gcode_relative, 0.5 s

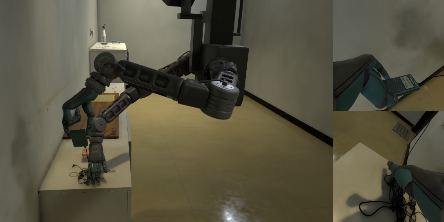R 551 54 15, -2 -17 -99, 8 98 -17, 28, tips 55 104 74, 26 141 100, 4 153 102, -18 145 97. L 578 495 379, -7 26 -96, -100 -3 6, 25, tips 17 -20 124, 16 -75 126, 6 -45 63, -10 -43 55. Base. Camera 452 1412 715, -15 -95 -28, -99 15 4

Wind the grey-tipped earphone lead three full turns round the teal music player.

T1 G91 G1 X0.0 Y0.0 Z0.0 A0.0 B0.0 C0.0 S28.0
T2 G91 G1 X-1.1 Y-38.9 Z42.6 A5.0 B-1.0 C1.0 S9.7
